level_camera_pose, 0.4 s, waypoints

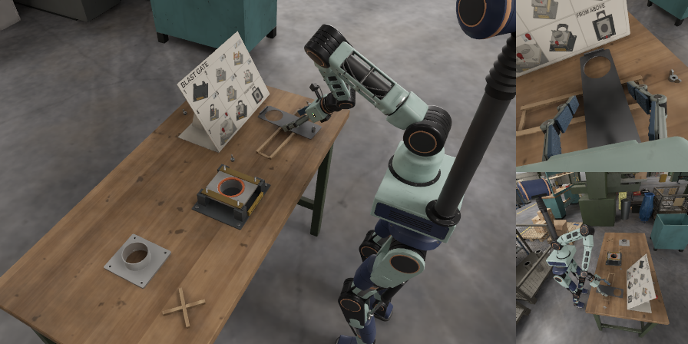R 131 1107 1357, -60 69 41, 57 0 82, 109. Base. Camera 1140, -1 72 69, 100 1 0
R533777589440569541557500582109 B500500500

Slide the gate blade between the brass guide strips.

R533777589441569541557500582069
